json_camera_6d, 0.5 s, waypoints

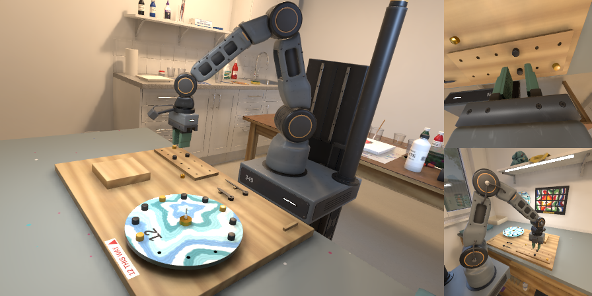R -134 -20 923, -13 94 32, -65 -32 69, 26. Base. Camera 393, 12 -93 -33
{"arm": {"position": [-0.134, -0.020, 0.923], "rotation": [-0.751, 0.122, -0.649, -0.648, -0.324, 0.689], "gripper": 0.026}, "base": [0.000, 0.000, 0.000]}

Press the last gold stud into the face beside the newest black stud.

{"arm": {"position": [-0.168, -0.037, 1.002], "rotation": [-0.759, 0.131, -0.638, -0.640, -0.334, 0.692], "gripper": 0.026}, "base": [0.000, 0.000, -0.001]}
